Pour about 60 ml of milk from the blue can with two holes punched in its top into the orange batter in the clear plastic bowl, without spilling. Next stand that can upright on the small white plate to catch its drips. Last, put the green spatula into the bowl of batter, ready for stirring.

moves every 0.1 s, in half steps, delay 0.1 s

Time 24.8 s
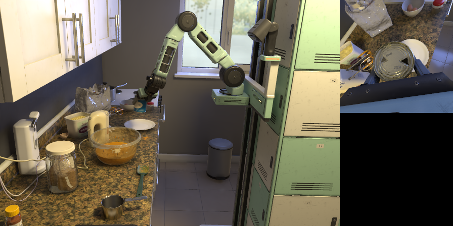C519 R456625670454570555582508557072e517506646

R498576577504506493500
R490584568505506496500
R486586558503504495500
R489578540502502497500
R495566522
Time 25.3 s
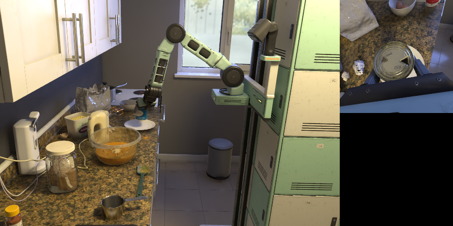C519 R455643688462571560585502552072e504523654

R499550506
R502536501e484534512
R501518498
hold
hold
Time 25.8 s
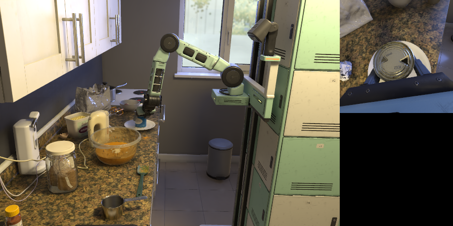C519 R454658693463571560586500552072e498534657

R503500499500500500524
hold
hold
hold
R501496498
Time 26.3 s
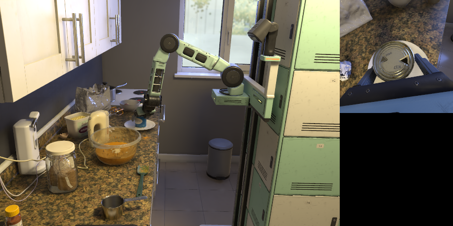C519 R454658693464571560586500552096e498534657

hold
hold
hold
R507470492
R511438485
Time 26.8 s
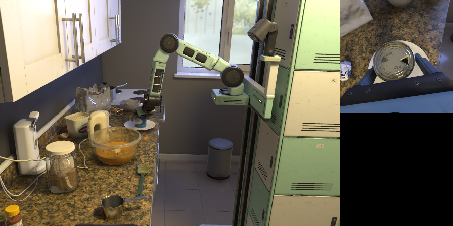C519 R454658693464571560586500552096e498534657

R516404472500502500500
R517392457497504498500
R517406425490506494500
R517432395483510490500e549436470
R515452371478512490500e536456477
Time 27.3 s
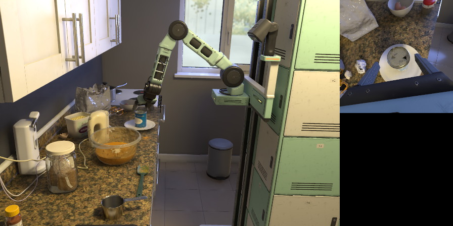C519 R457637684466573559587500550096e510515651

R514460364476514489500e529468482
R515470362476514489500e517482482
R515476359476514489500e510490483
R516482357476512489500e502500480
R516486357478512490500e497508477
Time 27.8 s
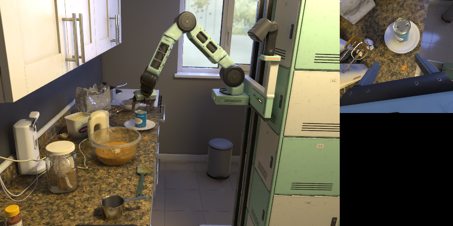C519 R460627650479586546592501539096e517507645

R514490356477512492500
R514494361479512493500
R515496359479512493500
R514498356479512493500
R515500359481512494500
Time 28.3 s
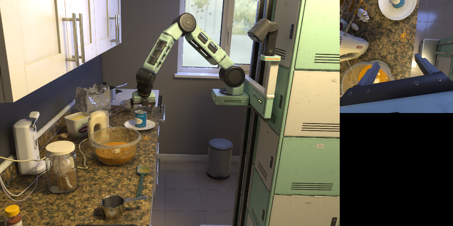C519 R463625614490595531596501529096e515510638

R514502361480512495500
R514504361481512496500
R512508360481512496500
R513510358483512497500e484548443
R512514364485514498500e485554441
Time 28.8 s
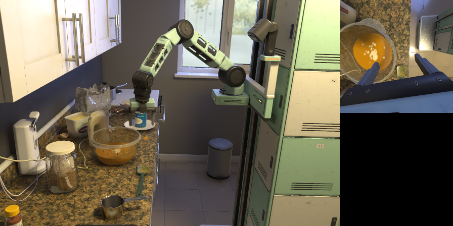C519 R466626581496599517598500519096e511519624

R512522364485514498500
R512532367485512498500
R512548372487510499500
R512564381490510501500
R507582396493510501500
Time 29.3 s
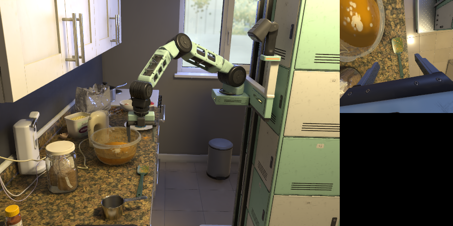C519 R469633543500600503600499507096e508536606

R506590412497508501500
R505584434499506502500
R505566450
R500542470
R502522485
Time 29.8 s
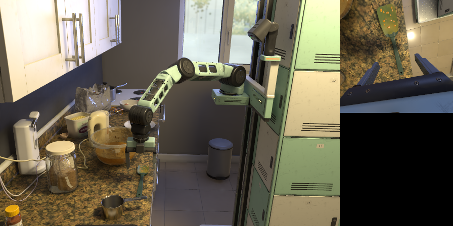C519 R470654522501600501600499500096e512562588

R501506494
hold
hold
hold
hold
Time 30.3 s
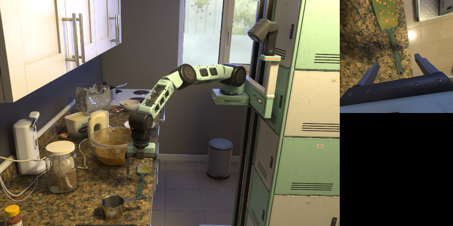C519 R471657520500600500600500501096e513566586

hold
R501498503
hold
hold
hold
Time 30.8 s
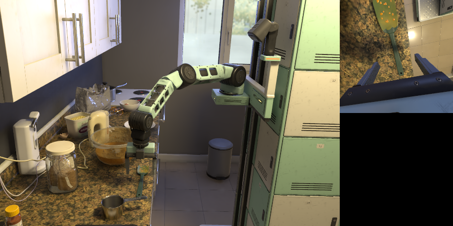C519 R470657520500600500600500501096e513566586

R502518501500502500460
R501540498500502500460
R501552498500500500460
R501550498
R503538499499500502474
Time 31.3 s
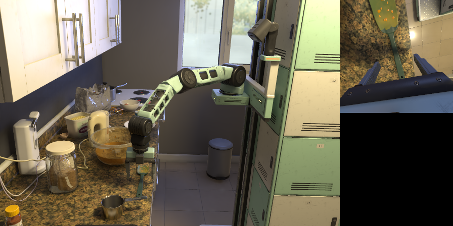C519 R470664520500600501600500500076e514572585

R503524499
R501510498
hold
hold
hold
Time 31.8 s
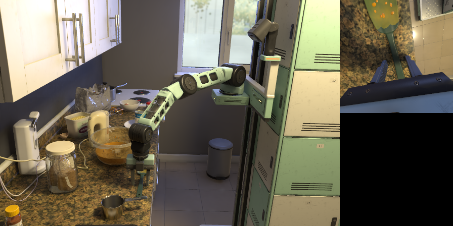C519 R470670519500600500600500500050e515578584

hold
hold
R502498501500500500460
R502498501500500500460
R502498501500500500460
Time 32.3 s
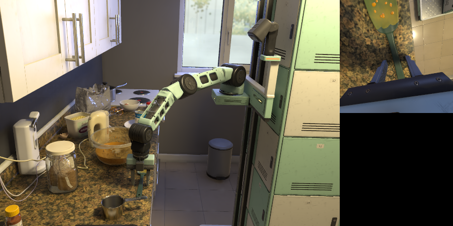C519 R470670519500600500600500500050e515578584

hold
R502498501500500500465
hold
hold
hold
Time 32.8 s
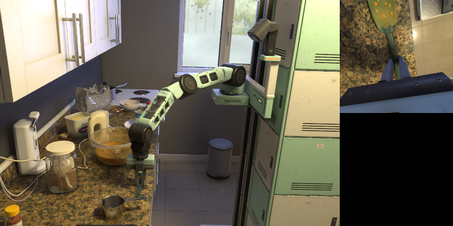C519 R470670520500600500600500500016e515578584

hold
hold
hold
hold
R512474495
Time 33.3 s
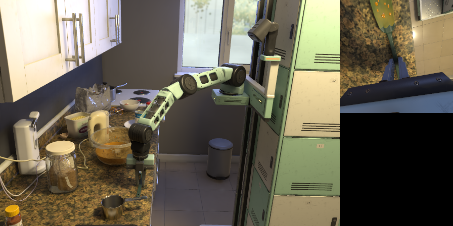C519 R470670520500600500600500500013e515578584

R523446488500498500500
R526414482500496500500
R523402483500492500500
R517392486500490500500
R512388491498486499500
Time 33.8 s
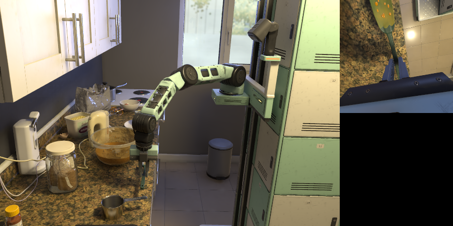C519 R474658517500600500600500502013e515565585

R500390504495484497500e490432531
R484398521490480497500
R464420544482478495500
R449444563476476494500
R436468577474478493500
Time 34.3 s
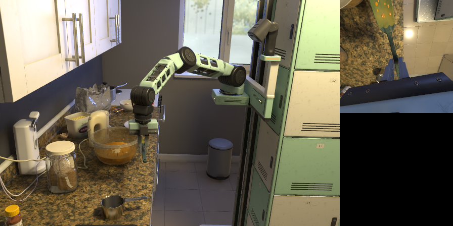C519 R473632518501600495599500516013e512546594

R435480579474478493500
R437490579473480492500
R439496580473482492500
R441508584472486489500
R446518584470490488500
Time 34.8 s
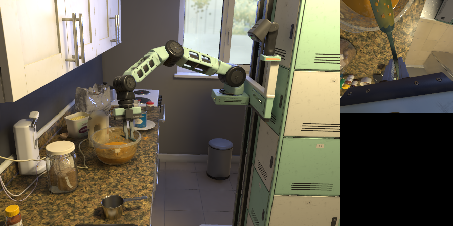C519 R455625539512595471593500537013e498544621

R454532582470494488500
R461544579470496488500
R468554569476498489500
R473558561485500494500
R482554540
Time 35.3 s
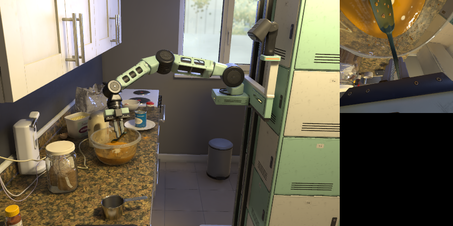C519 R443635560524583449591500542013e490560643

R490546526502500501500
R494540519505500503500
R494532515505500503500
R497518510e498520503
Re498514503
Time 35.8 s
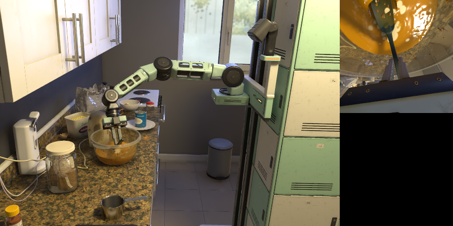C519 R439647568524582448591500542013e489568646

hold
hold
hold
hold
R500502504502500501540
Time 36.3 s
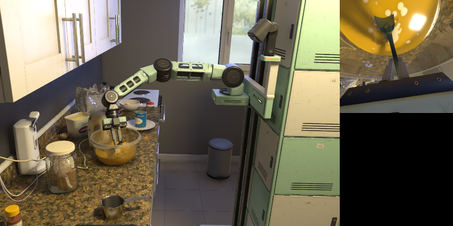C519 R440647567524582448591500542013e489570647

R500502504502500501540
R501500503500500500540
R501500503500500500540
R502498501500500500536
R503496499
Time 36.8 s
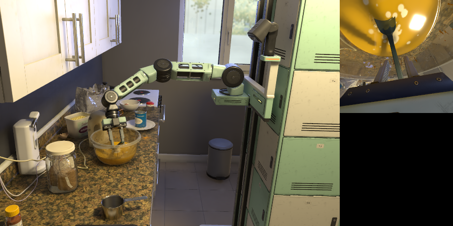C519 R439648568524582449591500542053e489570647

hold
hold
hold
hold
R501492503
